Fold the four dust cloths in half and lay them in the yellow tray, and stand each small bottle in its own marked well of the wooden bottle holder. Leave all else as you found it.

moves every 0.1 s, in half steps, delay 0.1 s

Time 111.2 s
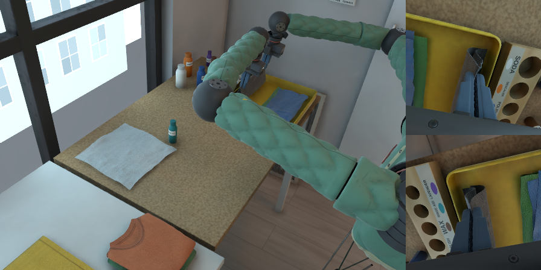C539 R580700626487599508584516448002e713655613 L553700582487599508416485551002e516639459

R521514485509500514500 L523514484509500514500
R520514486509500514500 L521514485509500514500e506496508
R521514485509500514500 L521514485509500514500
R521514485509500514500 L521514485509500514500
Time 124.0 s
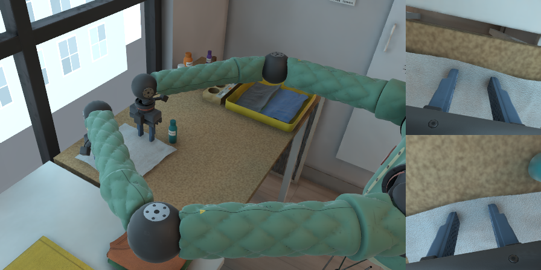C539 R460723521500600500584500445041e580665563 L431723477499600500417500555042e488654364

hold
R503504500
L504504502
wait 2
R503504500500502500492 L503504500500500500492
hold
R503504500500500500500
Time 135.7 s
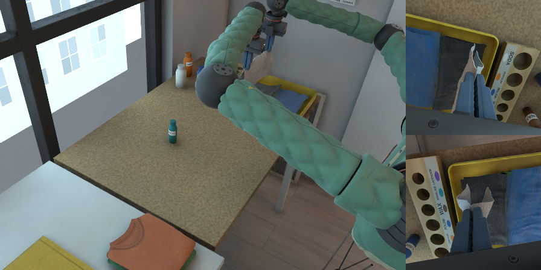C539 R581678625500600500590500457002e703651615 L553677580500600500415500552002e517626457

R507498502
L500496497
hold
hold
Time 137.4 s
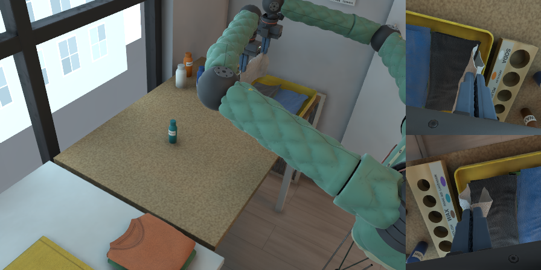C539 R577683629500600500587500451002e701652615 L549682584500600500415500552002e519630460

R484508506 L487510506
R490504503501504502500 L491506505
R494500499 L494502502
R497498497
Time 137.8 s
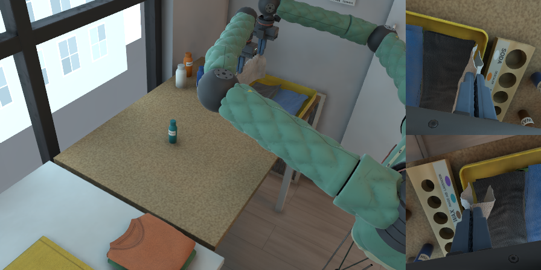C539 R574685630500600500585500448002e697653615 L546685586500600500415500552002e519632461

hold
hold
hold
hold
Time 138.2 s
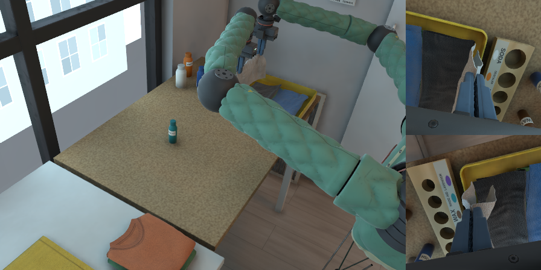C539 R573685630500600500585501448002e697653615 L546685586500600500415500552002e519632461

hold
R498494494 L501498494
hold
hold
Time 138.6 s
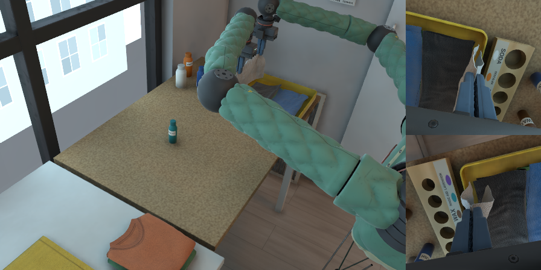C539 R573685630499600500585501448002e697653615 L546685585500600500415500552002e519632461

hold
hold
hold
hold
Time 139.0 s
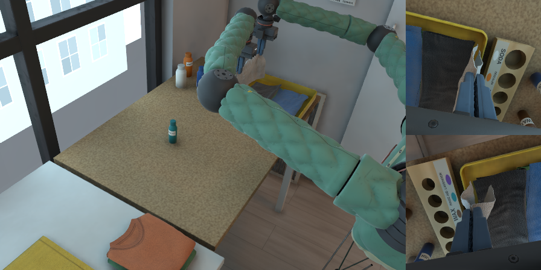C539 R573685630499600500585501448002e697653615 L546685585500600500415500552002e519632461

hold
hold
hold
hold
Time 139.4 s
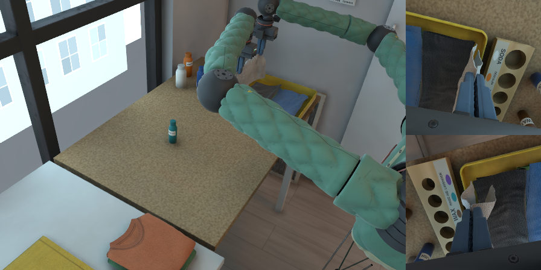C539 R573685630500600500585501448002e697653615 L546685585500600500415500552002e519632461

hold
hold
hold
hold
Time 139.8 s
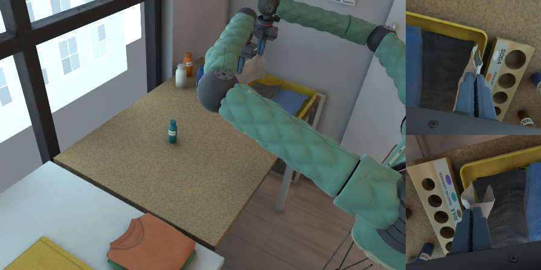C539 R573685630499600500585501448002e697653615 L546685585500600500415500552002e519632461

hold
hold
hold
R502496496 L503496495
R505494493 L505494493e509502511
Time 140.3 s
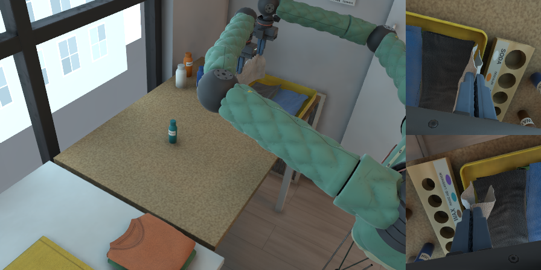C539 R573685630500600500585501448002e697653615 L546685585500600500415500552002e519632461

R509494492 L509494492
R515492490 L512492490
R518490487499500498500 L518492487
R523490486 L521490485
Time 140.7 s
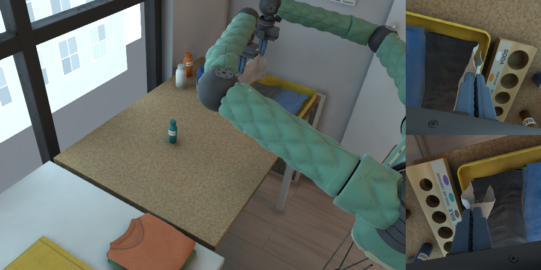C539 R575684629499600500585501448002e699653615 L548685584500600500415500552002e519631460

R526490484 L526488484
R529488481e519496497 L527488483
R529488481 L529488481
R529488481 L529490481
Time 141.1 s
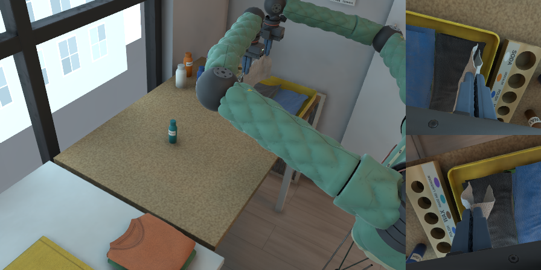C539 R580683626500600500585500448002e703652615 L553683582500600500415500552002e518630459

R526490481 L529492481
R526492481 L529494481e505500506
R529494481 L529496481
R530496480 L529496481
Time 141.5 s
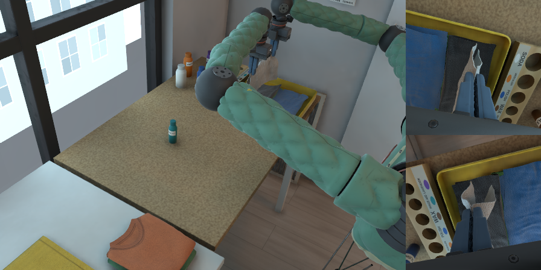C539 R586682622500600500585500448002e709652614 L559682578500600500415500552002e517628458

R529498481 L529498481
R526498481 L527498480
R526500481 L527500480
R526502481 L524502482
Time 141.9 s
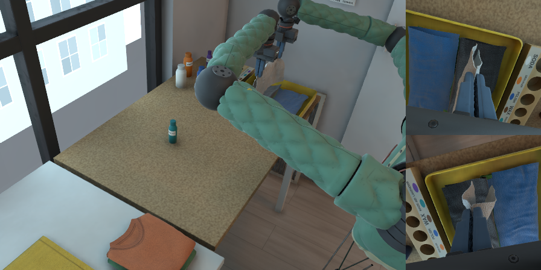C539 R592682619500600500585500448002e715652613 L565682574500600500415500552002e517628457

R521506485 L520508486
R514514489 L515516490
R506520495 L508522494e504514507
R500524497 L500524497
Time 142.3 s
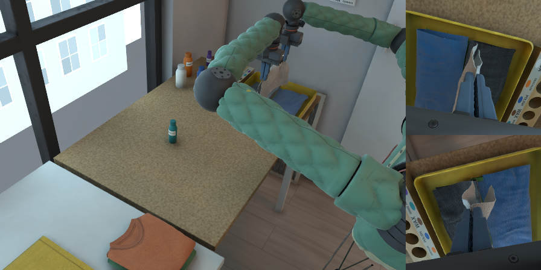C539 R597684616500600500585500448002e720653612 L570684572500600500415500552002e516629457

R493522501499500496500 L493522501497498497500
R488520505496500493500 L488522505496498493500
R485520507495500491500 L485520507496500493500
R484518508495500491500e464502509 L484518508496500493500
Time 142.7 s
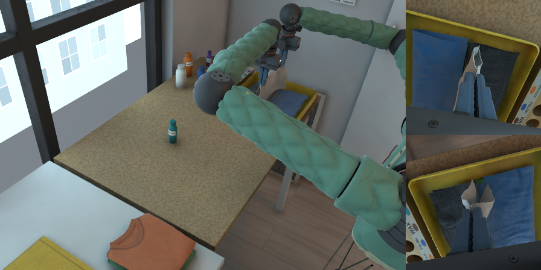C539 R595690617503600498585496448002e718655612 L569690572503600498414503551002e516633457

R484516508495500491500 L484516508495500491500
R482514507495500491500 L482514507494500489500
R481516508494500489500 L481516508494500489500
R481514511494500489500 L481516511494500489500
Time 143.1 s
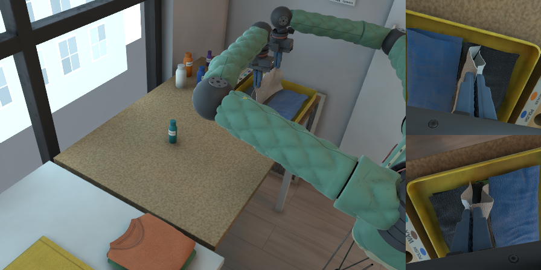C539 R591695619510599494585488448002e711655614 L565695575510599494415511551002e516638459

R481514508494500489500 L482514510494500489500
R482516510494500489500 L482516507494500489500
R484516508494500489500 L482516507494500489500
R484516508494500489500 L484516508494500489500
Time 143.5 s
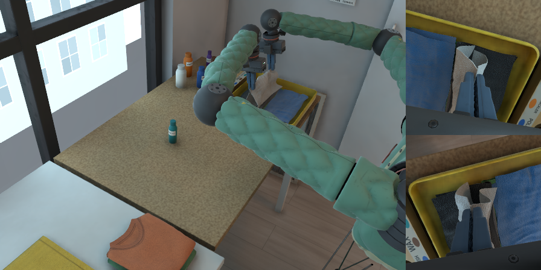C539 R587699622518598489583478449002e702656615 L560699577518598489416521550002e517644461

R482516507495500488500 L484518508494500489500
R484518508495500488500 L484518508494500489500
R484518508494500489500 L485518507494500489500
R485516507494500489500e447504502 L484518506494500489500
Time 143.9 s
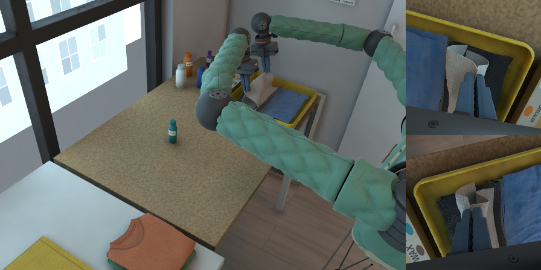C539 R583704624527595484581469451002e694658616 L556703580526595484418530549002e519650463

R484516506493500488500e444494502 L482518507494500489500e521528529
R485516507494500489500e446488501 L484518506494500489500e526528531
R487518506495500491500e466496500 L487520506495500491500e528530531
R488522505496500493500e456490497 L489522506495500491500e528530531
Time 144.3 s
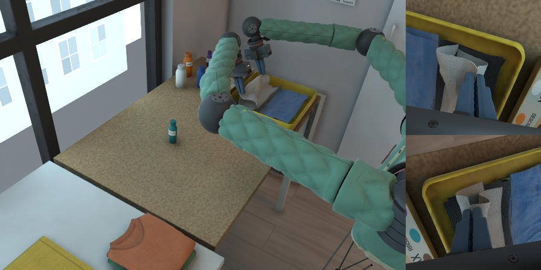C539 R579708626535591479578459453002e686656616 L552708582534592479421540547002e521654466

R488520505496500493500 L488520505496500493500
R488516505498500494500 L490518503498500494500
R491514502496500495500 L494516502496500495500
R493512501497500497500e462484498 L496512501497500497500e525518524
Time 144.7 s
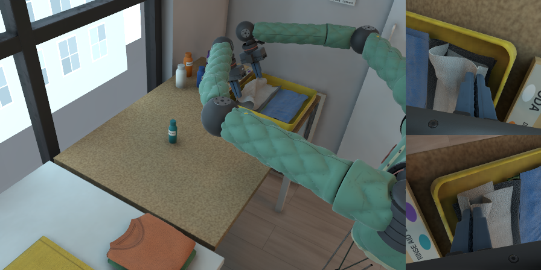C539 R577713628540589476576454454002e680655616 L550713584539589477424546546002e523659469

R498506501500500497500e467480498 L496506501499500498500e524514522
R500496500500500497500e475494498
R500500497e477506498 L500498497
Re480508498
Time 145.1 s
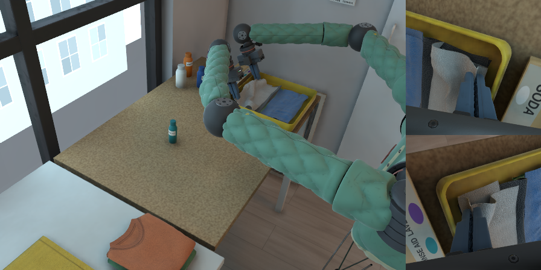C539 R576716629542587475574451454002e676651615 L549716585541588475425548545002e525660471

L500496497499500498500
L500494497
hold
R500494497
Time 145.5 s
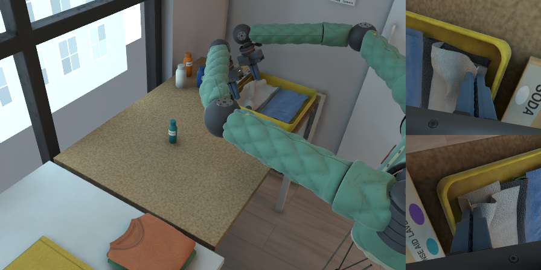C539 R576716629542587475574451455002e676652615 L549716585541587475425548545002e525661471

L502494496501500502500
R502492496501500502500 L502492496
R503486495502500506500 L503488495503500503500
R506480495504500507500 L506484495504500505500
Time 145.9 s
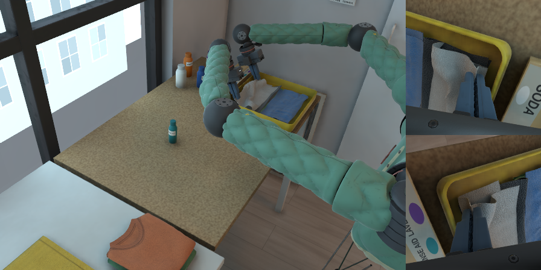C539 R576716629542587475575451454002e677651615 L549715585541588475425548545002e525660471

R508476494504500507500 L508476494506500508500
R508472494505500509500 L508474491508500509500
R508470494507500512500 L508472491506500511500
R508468494507502512500 L509468492506500511500
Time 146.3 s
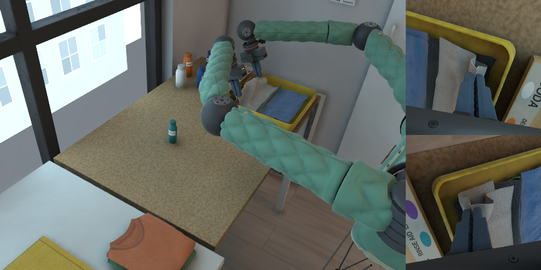C539 R577711628536591478578458453002e682650616 L550711584535591479422541547002e522657468

R508466494507500512500 L509466492507500512500e503472503
R508466494507500512500 L506468492507500512500e503472503
R508464494509500514500 L506466495509500514500
R505464493510500515500 L506466495509500514500
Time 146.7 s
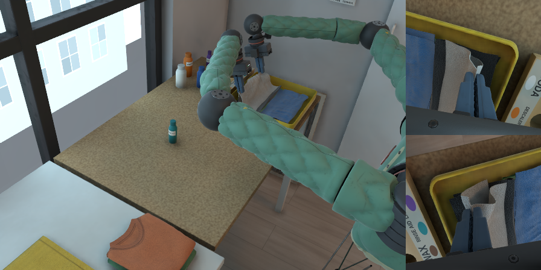C539 R579705627527595483581468451002e689649616 L551705582527595484419532549002e520650465

R506468495509500514500 L505466493509500514500
R503464497507500515500 L503464495510500515500
R502464496507500515500 L502466496510500515500
R502464496510500515500 L503464497509500514500
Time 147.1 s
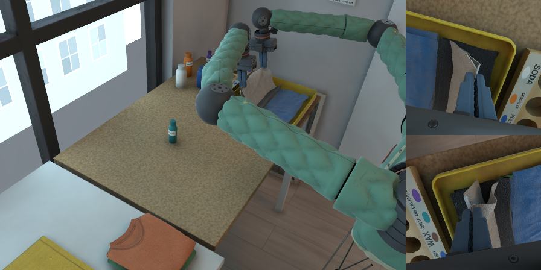C539 R579698626516598490584480449002e696647615 L552698582517598490416519551002e518643462

R499464498509500514500 L500464497507500512500
R497464500507500512500 L494464499507500512500
R491466502507500512500 L491466502507500512500e511474507
R488470505507500512500 L490470503507500512500
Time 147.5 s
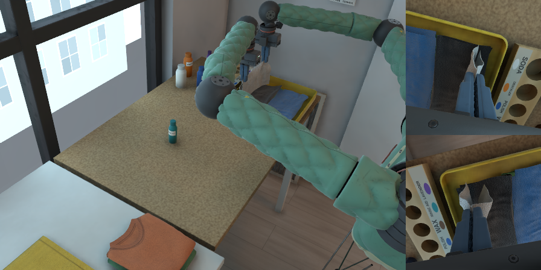C539 R579691627506600496585492448002e701646615 L552691582507600496415508552002e518636460

R487474506506500508500 L487474506505500509500
R487478506504500505500 L485480507504500505500
R487486506e476492502 L485486507
R487490506 L488492505
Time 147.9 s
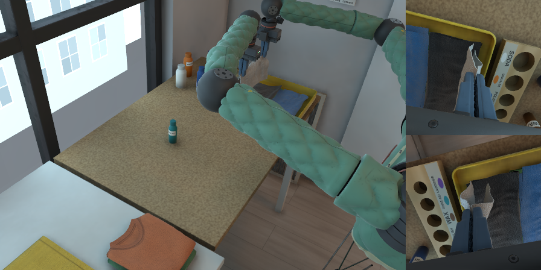C539 R576686628500600500585500448002e701645615 L549686584500600500414500552002e518631460

R491492502 L493494501
R497496500 L496494501
hold
hold
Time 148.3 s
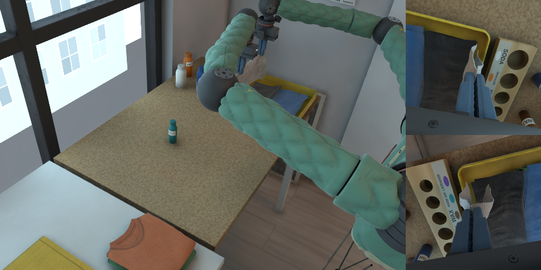C539 R574685630500600500585500448002e699644615 L547685585500600500414500552002e519631461

R500496497
hold
hold
hold
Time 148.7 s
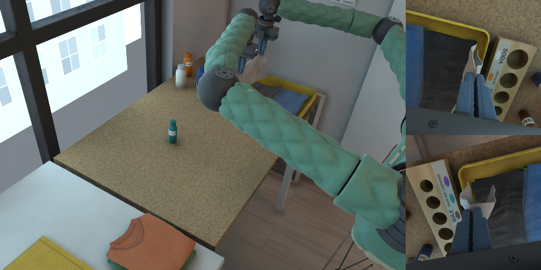C539 R574685630500600500585500448002e699644615 L547685585500600500414500552002e519631461

hold
hold
hold
hold
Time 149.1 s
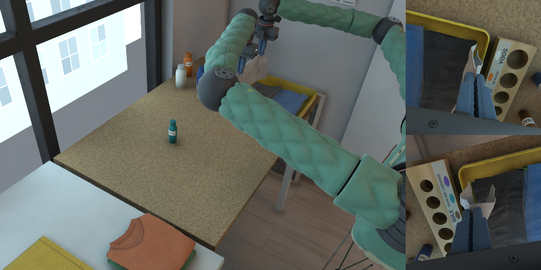C539 R574685630500600500585500448002e699644615 L547685585500600500414500552002e519631461

hold
hold
hold
hold
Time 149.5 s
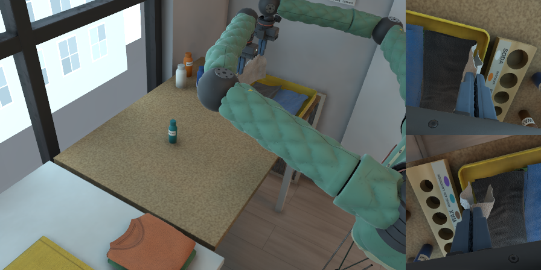C539 R574685630500600500585500448002e699644615 L547685585500600500414500552002e519631461

hold
hold
hold
hold
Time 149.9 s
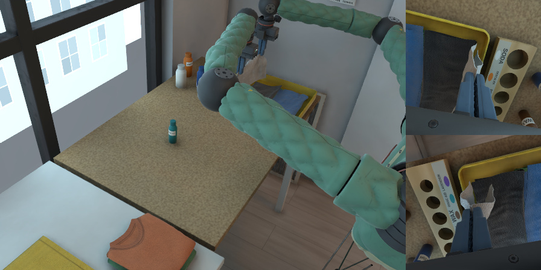C539 R574685630500600500585500448002e699644615 L547685585500600500414500552002e519631461

hold
R502498496 L502498496
R502500496 L503502495
R505504496 L503506495
R508508494 L505508493
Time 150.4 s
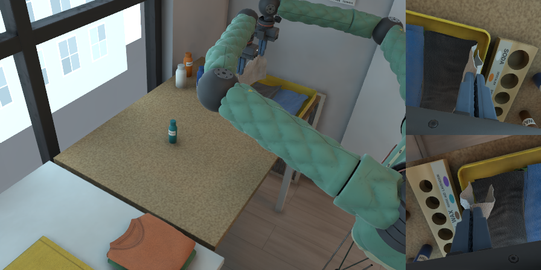C539 R574686630500600500585500448002e699644615 L547686585500600501414500552002e519631460

R511512491 L511512491498502501500
R512514490501500502500 L514514489500502503500
R517516489503500503500 L518516487501500504500
R520514483504500505500 L520514486504500505500
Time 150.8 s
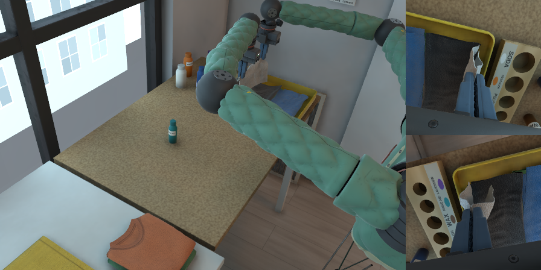C539 R577690628499600500585501448002e702645615 L550690584499600500415499552002e518633460

R523510484502500506500 L523512484504500505500
R523510484502500506500 L522510482504500505500e502506506
R523510484504500507500 L524510482504500505500e503500503
R524508482505500509500 L524508482504500507500e504502505
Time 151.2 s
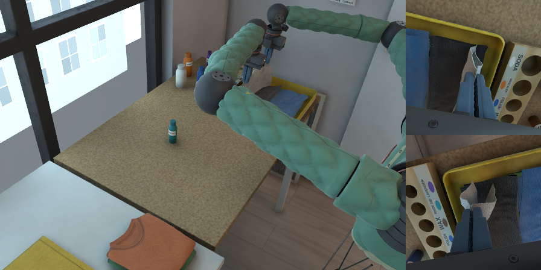C539 R582693625495600503585506448002e709647614 L554693581495600503415494552002e517633459

R524504482505500509500 L526506484505500509500e505502506
R526504484506500508500 L526504484505500509500
R524504482506500508500 L524504482505500509500
R524504482505500509500 L524504482506500508500
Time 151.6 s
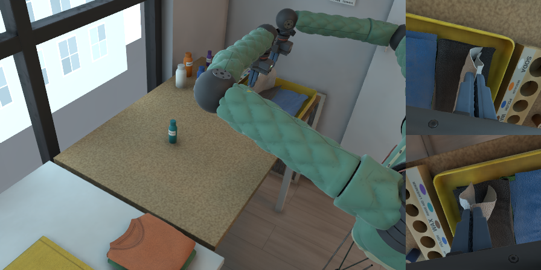C539 R587695622489599507585513448002e718649612 L560695577489599506416487552002e517630457

R524502482505500509500 L524504482508500509500
R524502482506500511500 L524504482506500511500
R526502484506500511500 L524502482506500511500
R524502482506500511500 L526500481506500511500
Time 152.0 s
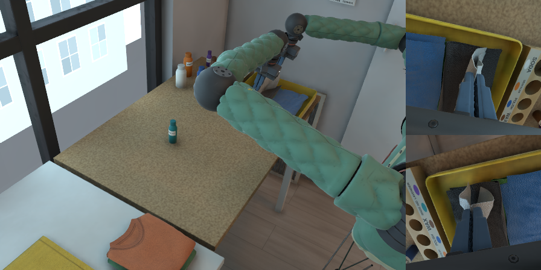C539 R592696619481598511583522449002e727651610 L565697574482598511417479551002e516628456

R524500482505500509500 L524500482505500509500
R524500482505500509500 L524502482505500509500e512488511
R524502482506500511500 L524504482506500511500e510488509
R524504482506500511500 L524504482506500511500
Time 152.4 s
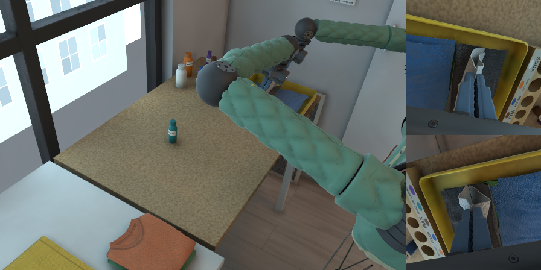C539 R598698615473595516581531450003e739653605 L571698570473595516419469550002e518624457

R524504482506500511500 L524504482505500509500
R524504482506500508500 L524504482505500509500
R523504484506500508500 L523506484506500508500
R523506484505500509500 L523506484506500508500
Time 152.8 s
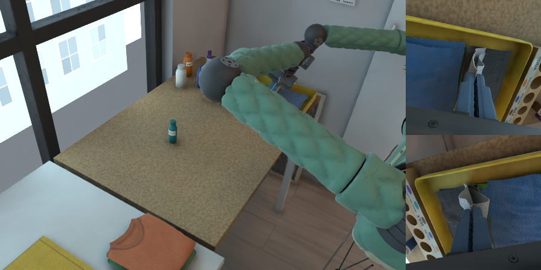C539 R603699612468593520579538452003e745654602 L576699567468593519421462549002e519622457

R526506484506500511500 L524506482506500511500
R524506485506500511500 L526506484506500511500
R523508484505500509500 L526508484505500509500
R523510484505500509500 L521510485505500509500
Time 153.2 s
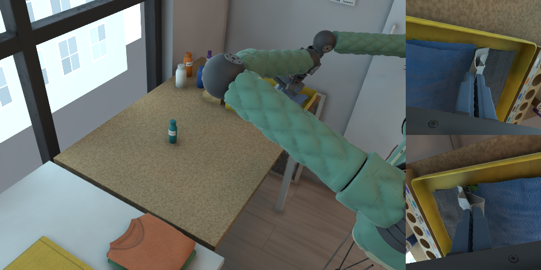C539 R608701609461589524576545453003e754655598 L581701564461589524424455547002e521620459

R523510484505500509500 L520512483505500509500e514498517
R523512484506500508500 L523512484505500509500e515498518
R523512484506500508500 L523512484505500509500e518500522
R521512485505500509500e532510479 L521512485506500508500e518504522
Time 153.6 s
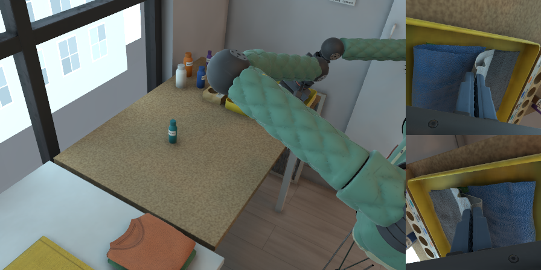C539 R613704606456586527573552455003e762656593 L586704561456586527427448545002e524619462

R521512485505500509500 L523514484506500508500
R521512485505500509500 L521514485505500509500
R521514485505500506500 L521514485504500507500
R521514485504500505500 L521516485504500505500
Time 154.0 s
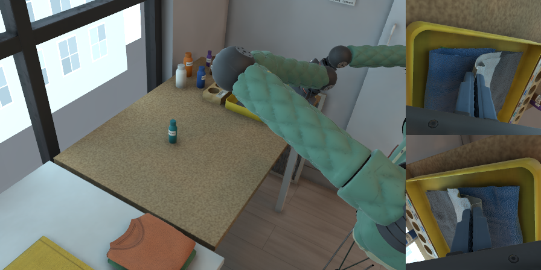C539 R618708603450581530569558457003e770657587 L590708559450581530431442543002e527618465

R518514485503500503500 L517514486503500503500
R515514487503500503500 L517512486503500503500
R512510490503500503500 L514510489
R511506491 L511508491500500503500
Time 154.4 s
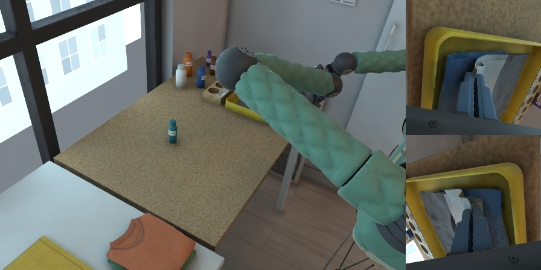C539 R621712601448580532568561458003e775657583 L594712556448580532432439542002e529619468

R509504495501500502500 L508504494
R506502495 L506502495501500502500
hold
hold
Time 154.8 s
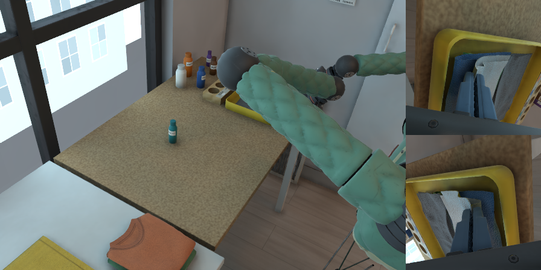C539 R623713600448579532567562459003e777657581 L596713555448579532433439542002e530620470

hold
hold
R502496499500500500514 L500496497500500500514
hold
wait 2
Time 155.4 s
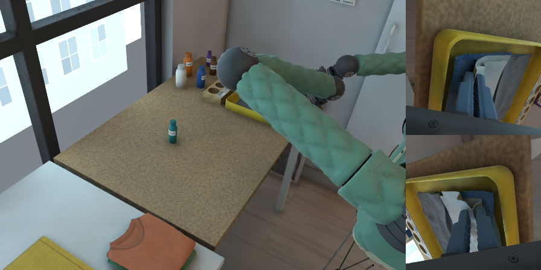C539 R623713600448579532567561459017e777657581 L596713555448579532433439542012e530620470

hold
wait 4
R502494496 L503494497
R503488495 L505490496
R508482494 L508484494
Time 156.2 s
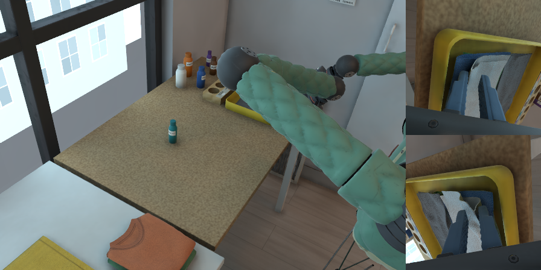C539 R623713600448579532567561459017e777657581 L596713555448579532433439542016e530620470

R511476491 L509476492
R511470491499500498500 L511470491500500497500e504488499
R511466491495500494500 L511466491496500493500
R508464494491500486500 L509466492491500486500
